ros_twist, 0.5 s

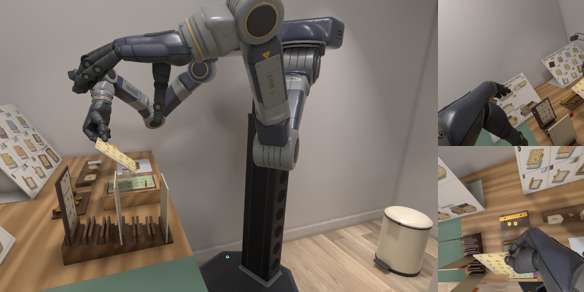R 507 -183 192, 1 85 -52, 46 -47 -75, 0, tips 15 42 124, 17 53 125, 6 45 63, -10 43 56, -22 41 51. L 599 177 338, 20 -45 -87, -73 52 -44, 96, tips 15 12 123, 21 -106 124, 4 -106 125, -13 -107 122, -28 -104 102. Base. Camera 781 568 371, -69 -67 -25, -70 71 2

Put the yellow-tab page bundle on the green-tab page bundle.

right_twist: {linear: {x: -0.032, y: -0.021, z: -0.083}, angular: {x: 0.23, y: 0.66, z: -0.06}}
right_gripper: {position: 0.000}
right_thumb: {thumb_x: 0.000, thumb_y: 0.000, thumb_z: 0.000}
right_index: {index_x: 0.000, index_y: 0.000, index_z: 0.000}
right_middle: {middle_x: 0.000, middle_y: 0.000, middle_z: 0.000}
right_ring: {ring_x: 0.000, ring_y: 0.000, ring_z: 0.000}
right_little: {little_x: 0.000, little_y: 0.000, little_z: 0.000}
left_twist: {linear: {x: 0.000, y: 0.000, z: 0.000}, angular: {x: 0.00, y: 0.00, z: 0.00}}
left_gripper: {position: 0.096}
left_thumb: {thumb_x: 0.000, thumb_y: 0.000, thumb_z: 0.000}
left_index: {index_x: 0.000, index_y: 0.000, index_z: 0.000}
left_middle: {middle_x: 0.000, middle_y: 0.000, middle_z: 0.000}
left_ring: {ring_x: 0.000, ring_y: 0.000, ring_z: 0.000}
left_little: {little_x: 0.000, little_y: 0.000, little_z: 0.000}
cmd_vel: {linear: {x: 0.000, y: 0.000}, angular: {z: 0.000}}
